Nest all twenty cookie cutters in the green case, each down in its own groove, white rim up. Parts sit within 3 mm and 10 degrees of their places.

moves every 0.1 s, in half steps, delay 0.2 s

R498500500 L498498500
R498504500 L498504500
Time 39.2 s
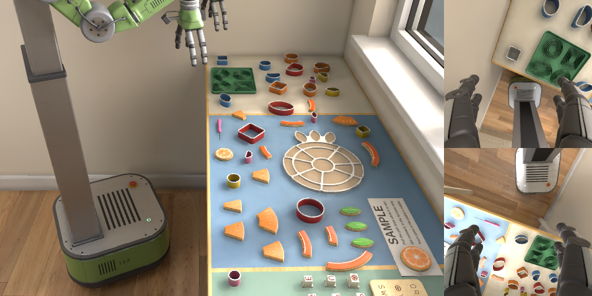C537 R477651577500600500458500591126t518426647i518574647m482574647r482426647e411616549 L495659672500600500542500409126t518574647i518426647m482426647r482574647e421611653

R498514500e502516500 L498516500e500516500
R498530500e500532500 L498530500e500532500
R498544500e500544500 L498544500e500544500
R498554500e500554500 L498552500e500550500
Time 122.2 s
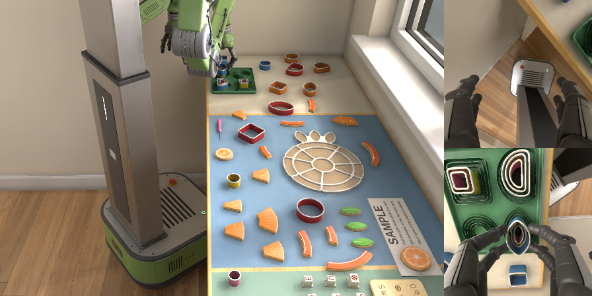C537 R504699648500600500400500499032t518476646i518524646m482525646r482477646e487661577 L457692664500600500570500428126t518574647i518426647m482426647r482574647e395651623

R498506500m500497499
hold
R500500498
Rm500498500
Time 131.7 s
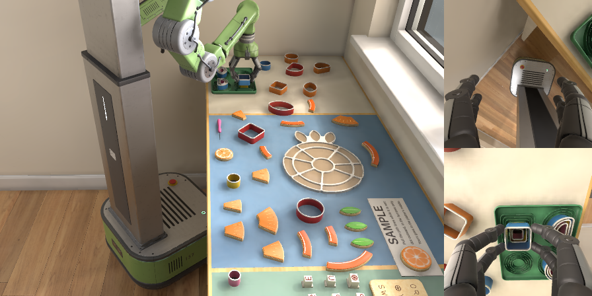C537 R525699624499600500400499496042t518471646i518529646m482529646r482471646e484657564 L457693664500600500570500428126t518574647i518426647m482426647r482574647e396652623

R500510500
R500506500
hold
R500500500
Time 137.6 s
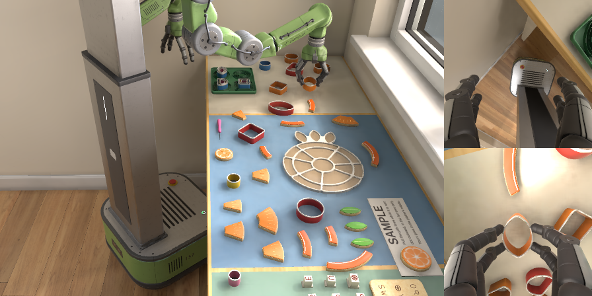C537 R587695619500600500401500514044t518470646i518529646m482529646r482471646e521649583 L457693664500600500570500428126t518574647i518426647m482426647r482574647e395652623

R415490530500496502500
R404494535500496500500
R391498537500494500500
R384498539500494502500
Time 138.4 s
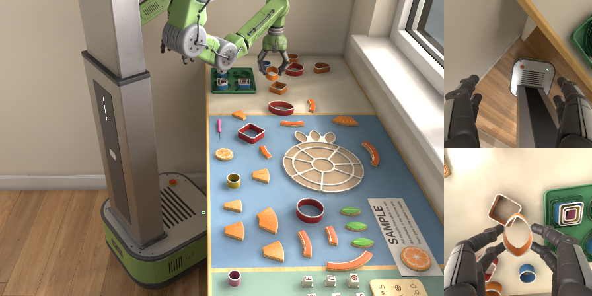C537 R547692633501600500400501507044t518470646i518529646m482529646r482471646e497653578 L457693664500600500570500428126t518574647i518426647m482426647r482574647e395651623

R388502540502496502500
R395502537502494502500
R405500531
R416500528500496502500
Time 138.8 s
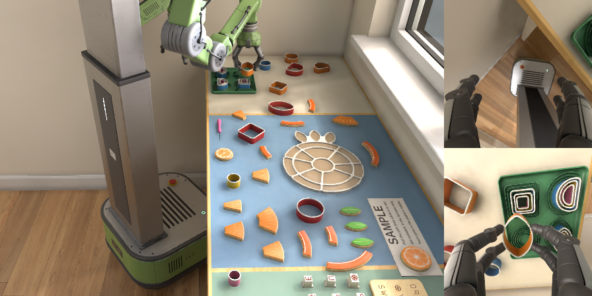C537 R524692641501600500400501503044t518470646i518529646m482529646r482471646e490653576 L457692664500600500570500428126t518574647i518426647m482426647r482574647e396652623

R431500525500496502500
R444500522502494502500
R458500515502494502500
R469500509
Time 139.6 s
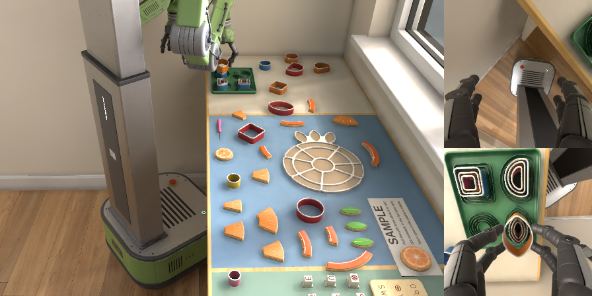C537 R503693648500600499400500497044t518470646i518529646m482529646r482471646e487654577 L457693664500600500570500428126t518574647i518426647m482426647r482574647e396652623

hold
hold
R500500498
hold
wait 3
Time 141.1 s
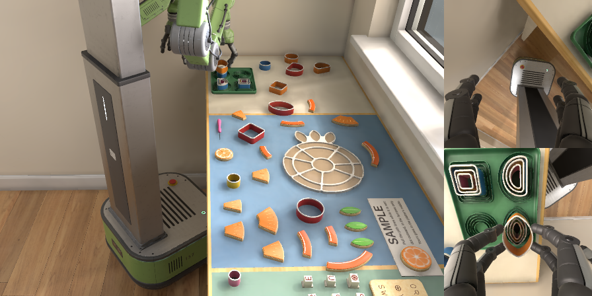C537 R503694648500600500400500497044t518470646i518529646m482529646r482471646e487654577 L457693664500600500570500428126t518574647i518426647m482426647r482574647e396652623

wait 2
R500508500
R502516500500502498500
R502522500
R502524500e500524498
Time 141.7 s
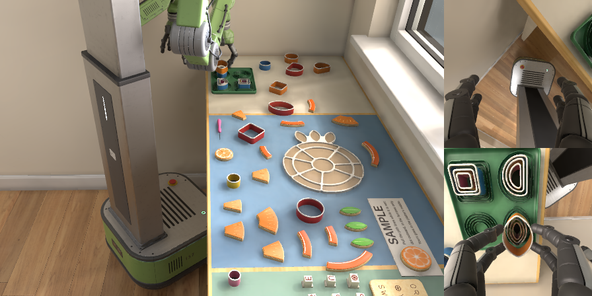C537 R503696648500600499400500497044t518470646i518529646m482529646r482471646e487655577 L457692664500600500570500428126t518574647i518426647m482426647r482574647e396652623

R500520500e500522498
R500516498e500514498
R498510498e498504498
hold
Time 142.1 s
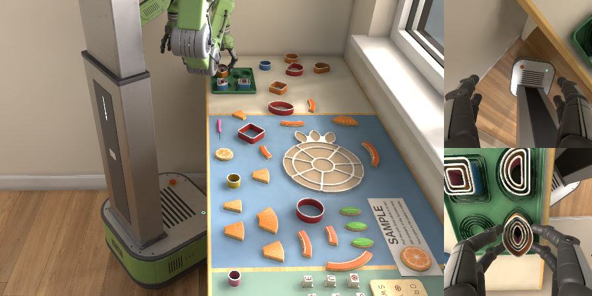C537 R504700649500600500400500498044t518470646i518529646m482529646r482471646e487658577 L457692664500600500570500428126t518574647i518426647m482426647r482574647e396652623

R500502500
hold
hold
hold
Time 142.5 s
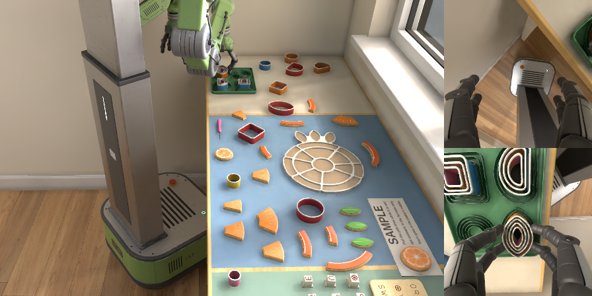C537 R504701649501600500400500498044t518470646i518529646m482529646r482471646e487659576 L457693664500600500570500428126t518574647i518426647m482426647r482574647e396652623

R498502498i500499500m500499500r500502500
Rt500499500i500499500m500499500r500500501
R500502498i500501500m500501500r500499500
Rt500498500i500502500m500502500r500498500
Rt500498500i500503500m500503500r500498499
R500494500t500497500i500503500m500503500r500497500
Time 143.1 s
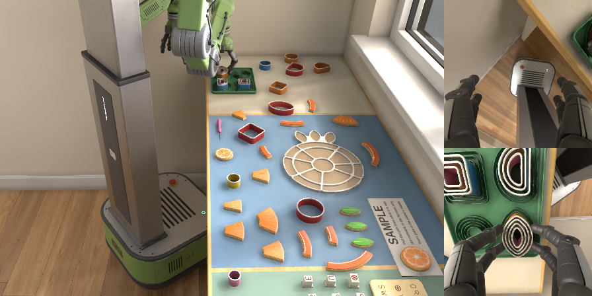C537 R504701648500600500400500498046t518469646i518530646m482530646r482469647e487659576 L457692664500600500570500428126t518574647i518426647m482426647r482574647e396652623

R498480500i500503500m500504500r500497500
R498468500i500503500
R500464498
R500466498r500499500
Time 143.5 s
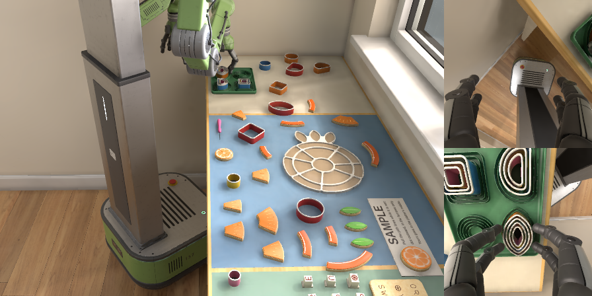C537 R504699649501600500400501498052t518466646i518533646m482533646r482466647e487657577 L457693664500600500570500428126t518574647i518426647m482426647r482574647e396652623

R500476500e500478500 Le500502500
R500486500
hold
hold
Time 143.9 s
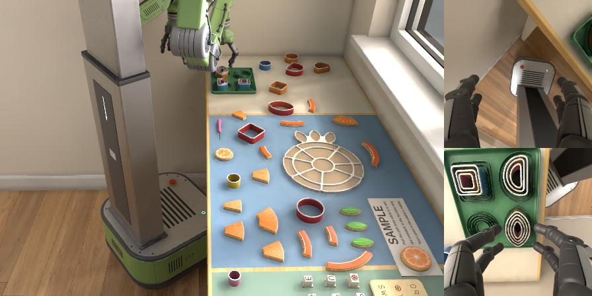C537 R504693649500600500400500498053t518466646i518535646m482535646r482466647e487653577 L457692664500600500570500428126t518574647i518426647m482426647r482574647e396653623

hold
hold
B499497495
R498500498 B496491487
B493483477
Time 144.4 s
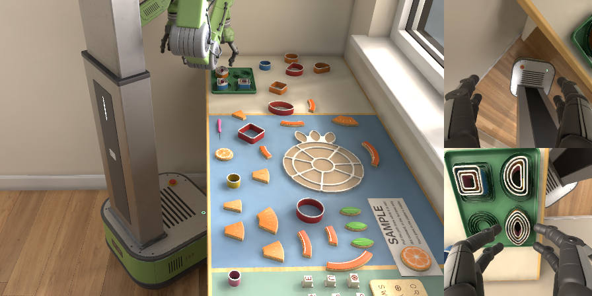C537 R504692649500600500400500498053t518466646i518535646m482535646r482465647e487653577 L457693664500600500569500428126t518574647i518426647m482426647r482574647e396653623

R502498492 B489476468
B486470458
B484464450
B481459442
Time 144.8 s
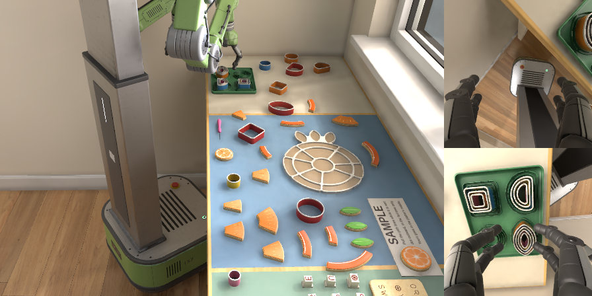C537 R510693636500600499400501505053t518466646i518535646m482535646r482465647e488653562 L464693655500600500564499423126t518574647i518426647m482426647r482574647e401653617

B478454436
B476451430
B475447424
B473445420
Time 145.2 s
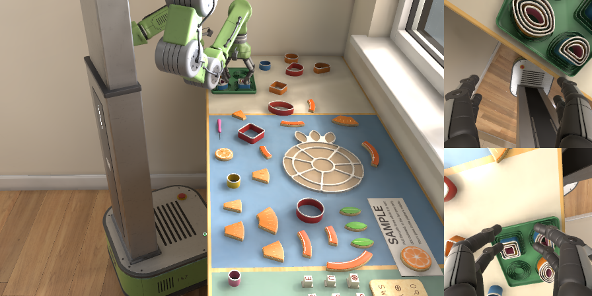C537 R520693603500600499403500523053t518466646i518535646m482535646r482465647e486653533 L479693630500600500550500413126t518574647i518426647m482426647r482574647e410653603

B472443418
B471441417
B471441416
B471442417
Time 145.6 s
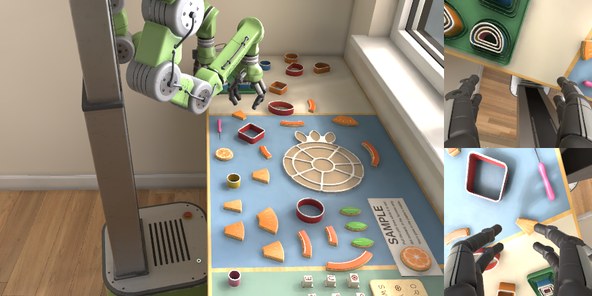C537 R525693557500600499411500545053t518466646i518535646m482535646r482465647e475653497 L491693593500600500528500404126t518574647i518426647m482426647r482574647e419653583

B471443419
B473445423
R498500502500500500500 B475448426
B477453431
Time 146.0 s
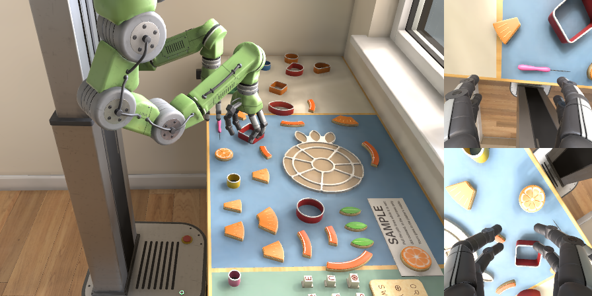C537 R519692510500600500424500565053t518466646i518535646m482535646r482465647e456653465 L494692553500600500504500400126t518574647i518426647m482426647r482574647e421653561

B479457438
B482461445
B485466453
B488472461
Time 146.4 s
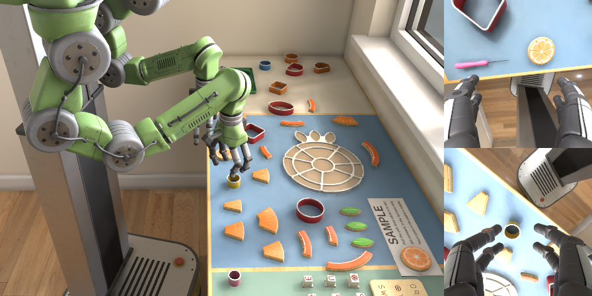C537 R505693474500600500438500578053t518466646i518535646m482535646r482465647e436653443 L490692521500600500485500401126t518574647i518426647m482426647r482574647e420653544

B491479470
B494486479
B497493489
hold
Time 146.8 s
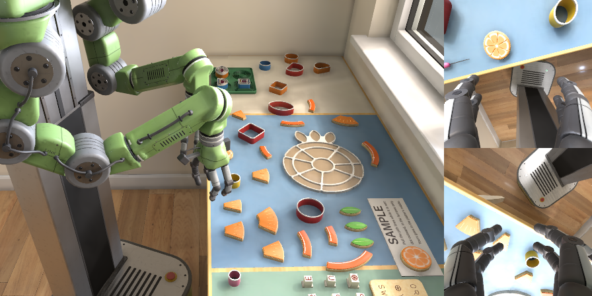C537 R495692456500600500447500585053t518466646i518535646m482535646r482465647e425653434 L484692504500600500474500403126t518574647i518426647m482426647r482574647e418653536

hold
hold
hold
hold
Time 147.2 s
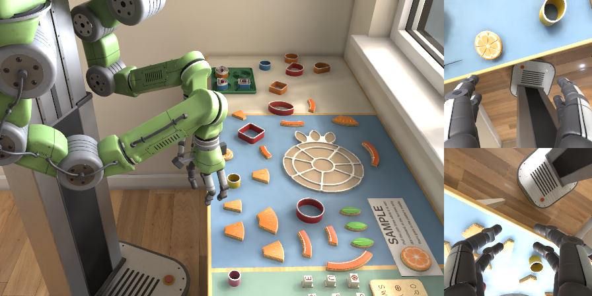C537 R494693455500600500448500585053t518466646i518535646m482535646r482465647e424653433 L484693504500600500473500404126t518574647i518426647m482426647r482574647e418653536

R495498497 Lt500499500i500501500m500501500r500499500
R490498491500506500500 Lt500494500i500506500m500506500r500494500
R479498483500512500500 L500500498t500488500i500512500m500512500r500488500
R464500471500518500500e456496486 L503502488t500489500i500511500m500511500r500489500
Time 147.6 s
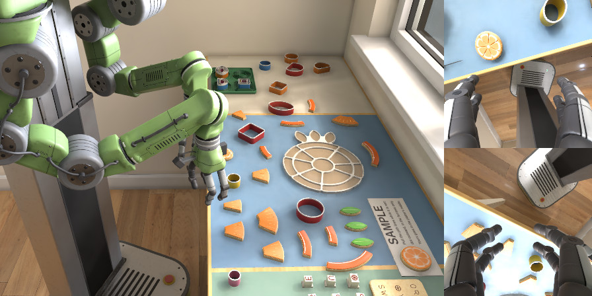C537 R494692455500600500448500585053t518466646i518535646m482535646r482465647e423653433 L484692503500600500473500404126t518573647i518427647m482427647r482573647e418653536

R446500457500524500500 L504504472t500491500i500511500m500511500r500489500
R431500443500528500500 L508504448500502500500t500494500i500511500m500511500r500489500
R421500433500528500500 L513506427t500495500i500511500m500511500r500489500
R411500424500528500500 L520504404500502500500t500495500i500511500m500511500r500489500
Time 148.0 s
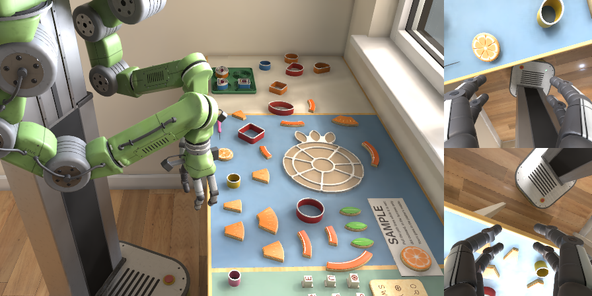C537 R485692448500600500461500592053t518466646i518535646m482535646r482465647e412653429 L485693499500600500473500404102t518559647i518441647m482441647r482559647e423654536

R405502421500528502500e439500496 L524504388500504500500t500493500i500511500m500511500r500489500e585508462
R409502424500526502500 L524502376t500492500i500511500m500511500r500489500e583494443
R414502429498526500500 L526500368498502500500t500492500i500511500m500511500r500489500e578486428
R424500439498528502500 L527498365t500492500i500510500m500510500r500490500e573490412
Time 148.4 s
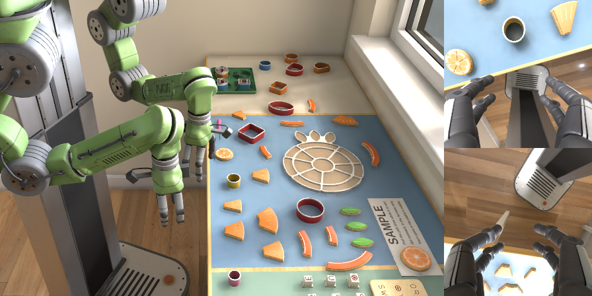C537 R467692432500600501481499598053t518466646i518535646m482535646r482465647e392654429 L489695479500600501471501404081t518552647i518455647m482455647r482545647e441655529

R437500451500528502500 L527496365496502499500t500491500i500505500m500505500r500495500
R455502463500522502500 L529498365t500491500i500504500m500504500r500496500
R471502475498514502500 L529498365498502500500t500498500
R486502489498508502500 L528498367498502500500t500492499i500515497m500515497r500485497
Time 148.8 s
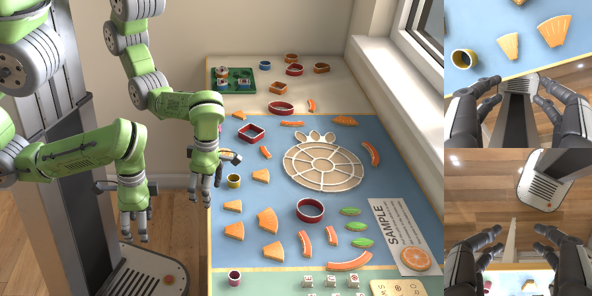C537 R452692420501600501500499600053t518466646i518535646m482535646r482465647e380652438 L495694450500600501470501405060t518541647i518465647m482465647r482535647e456654508

L530498367497504497500t500497500i500501500m500501500r500499500
L529498373t500497500i500501500m500501500r500499500
L525498383496502499500t500499500i500494501m500494501r500506501
L521502400496502499500
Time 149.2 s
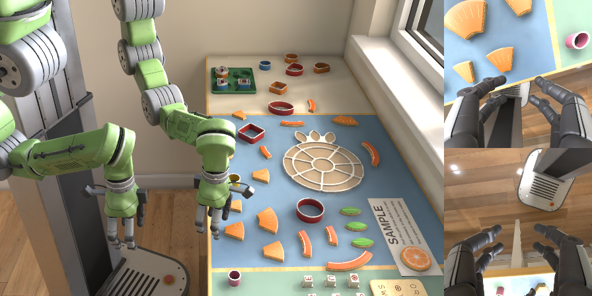C537 R450692417500600500505500600053t518466646i518535646m482535646r482465647e379652439 L501695422500600502468502405047t518534647i518472646m482472646r482528646e467649485

L519508416r500503500
L515512442496502499500t500499500
L510514463
L506514483e505506487
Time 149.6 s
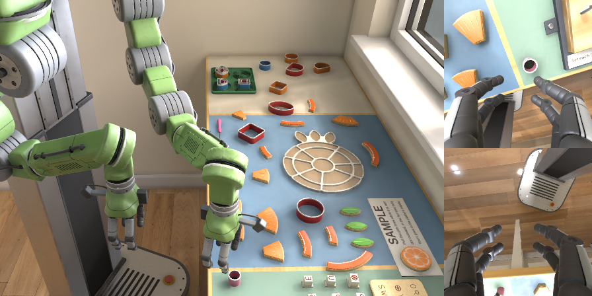C537 R450693417500600500505500600053t518466646i518535646m482535646r482465647e379652439 L505696401500600502466502406050t518534647i518468647m482468647r482532647e473642469

Re500496502 L503508495
hold
hold
hold
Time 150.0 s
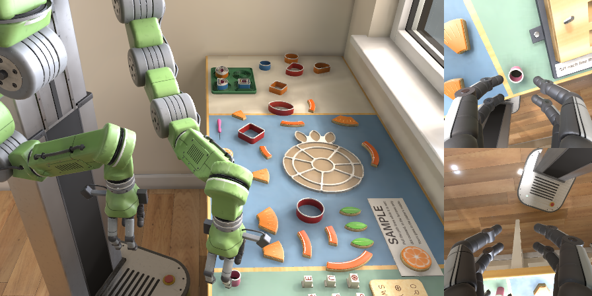C537 R450692417500600500505500600053t518466646i518535646m482535646r482465647e379651439 L506698397500600501466501406049t518533647i518468647m482468647r482533647e473642467

hold
R500498502
L500498502
R499498504
R499498506
hold
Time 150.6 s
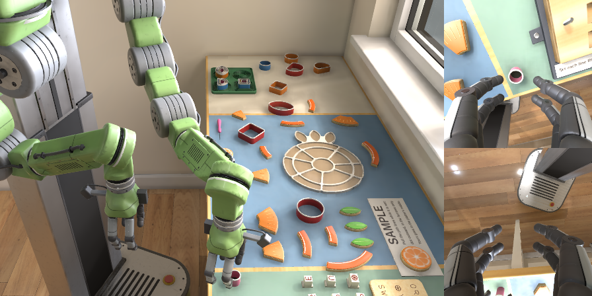C537 R450692417500600500505500600053t518466646i518535646m482535646r482465647e379651439 L506698397500600500466500406049t518533647i518468647m482468647r482533647e473642467

hold
hold
L501502506e500516500
L502506509e500520502
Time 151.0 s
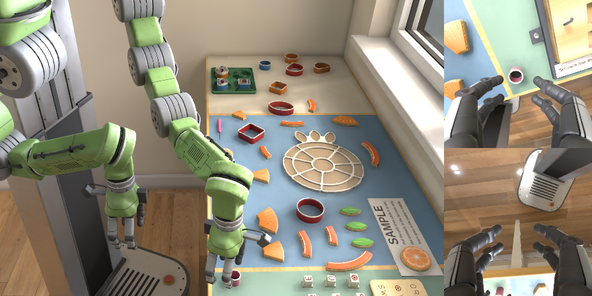C537 R450692418500600500505500600053t518466646i518535646m482535646r482465647e379651439 L506698397500600500466500406049t518533647i518468647m482468647r482533647e473642467

L500514508e499514504
L499518504e500506502
L499520504e500506502
L499512504e500504500
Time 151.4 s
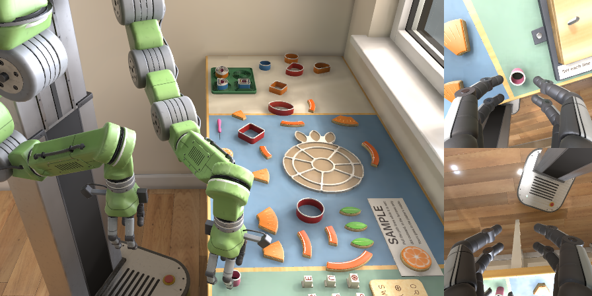C537 R450692418500600500505500600053t518466646i518535646m482535646r482465647e379652439 L506701398500600500466500406049t518533647i518468647m482468647r482533647e473645468

L500502502e500500502
Le500500500
hold
hold
hold
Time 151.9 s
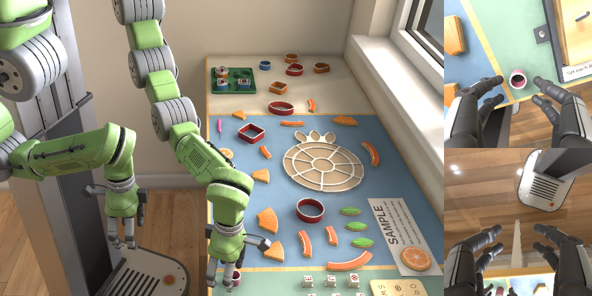C537 R450692418500600500505500600053t518466646i518535646m482535646r482465647e379652439 L507703398500600500466500406049t518533647i518468647m482468647r482533647e473646468

hold
hold
L499496504
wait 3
L498500502t500494500i500506500m500506500r500494500
